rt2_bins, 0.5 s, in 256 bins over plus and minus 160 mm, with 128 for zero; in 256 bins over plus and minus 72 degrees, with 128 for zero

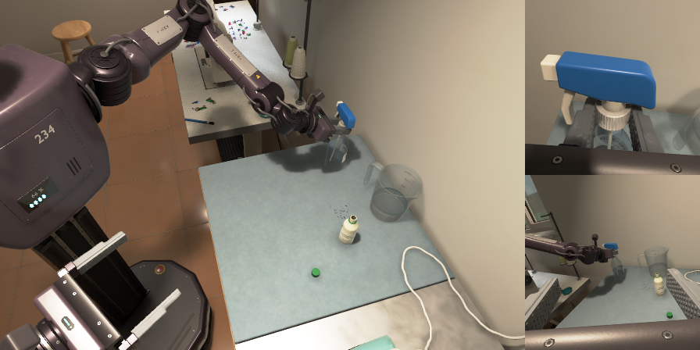R 419 -52 417, 18 98 -8, 96 -20 -18, 110. L 500 638 176, 61 68 -40, 74 -67 0, 32. Camera 667 -144 867, -32 55 -77, 87 49 -1

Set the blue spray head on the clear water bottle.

0 128 128 128 128 128 128 0 129 128 125 128 128 128 199
